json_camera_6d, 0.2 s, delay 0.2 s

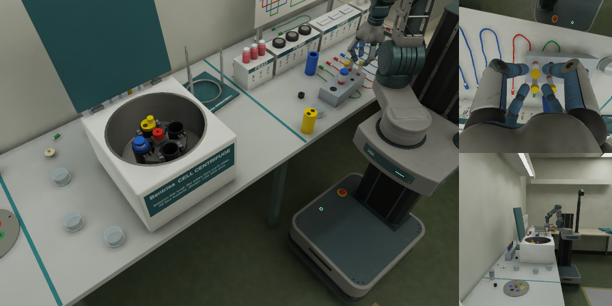R 548 -389 1493, 1 64 77, -100 4 -2, 42, tips 0 -31 157, 31 0 157, 0 31 157, -31 0 157. Base. Camera 1053, -1 -64 -77
{"arm": {"position": [0.548, -0.389, 1.493], "rotation": [0.045, 0.769, -0.638, -0.999, 0.043, -0.018], "gripper": 0.042, "thumb": [0.000, -0.031, 0.157], "index": [0.031, 0.000, 0.157], "middle": [0.000, 0.031, 0.157], "ring": [-0.031, 0.000, 0.157]}, "base": [0.000, 0.000, 0.000]}

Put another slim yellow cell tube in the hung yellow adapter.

{"arm": {"position": [0.548, -0.388, 1.494], "rotation": [0.045, 0.769, -0.637, -0.999, 0.043, -0.018], "gripper": 0.034, "thumb": [0.000, -0.026, 0.157], "index": [0.027, 0.000, 0.157], "middle": [0.000, 0.026, 0.157], "ring": [-0.026, 0.000, 0.157]}, "base": [0.000, 0.000, 0.000]}
